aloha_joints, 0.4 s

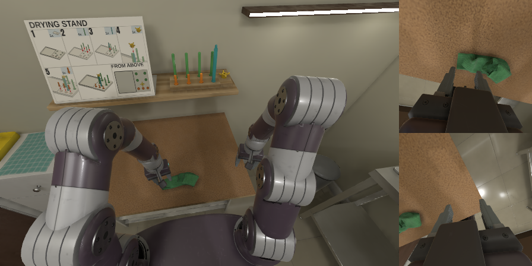R joints 17 28 -10 139 1 22 1, 347 -276 908, 1 0 -100, -33 -94 -1, 65. L joints -13 12 30 118 12 19 12, 345 107 873, 1 -7 -100, 17 -98 7, 47. Torso joints 664. Base. Camera 19 -12 1538, 66 -10 -75, -15 -99 0
[-0.231, 0.201, 0.528, 2.064, 0.211, 0.323, 0.205, 0.51, 0.302, 0.493, -0.171, 2.417, 0.018, 0.392, 0.016, 0.69, 0.664, 0.000, 0.000, 0.000]

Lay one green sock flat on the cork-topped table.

[-0.226, 0.271, 0.585, 2.012, 0.275, 0.250, 0.134, 0.51, 0.301, 0.494, -0.171, 2.416, 0.016, 0.392, 0.019, 0.69, 0.664, 0.000, 0.000, 0.000]
